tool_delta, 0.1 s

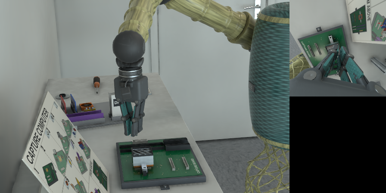R -47 479 1183, 1 100 0, -90 1 44, 7. Camera 626, -1 31 95, 100 3 0

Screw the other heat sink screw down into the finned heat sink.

R528471528499501502493
